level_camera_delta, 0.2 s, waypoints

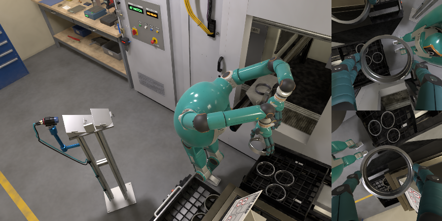R 402 1122 803, 4 100 -7, 45 -8 -89, 112, tips 0 -65 147, 12 64 148, -12 64 148. L 475 1112 965, -27 96 -9, -52 -7 85, 112, tips 0 65 147, 12 -64 148, -12 -64 148. Base. Camera 2363, -6 72 70, 100 9 0

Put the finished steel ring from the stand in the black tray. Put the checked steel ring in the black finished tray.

R505535505502487499485t500540500i500469502m500468502 L506530501502475516486t500460500i500531502m500531502 B500500500
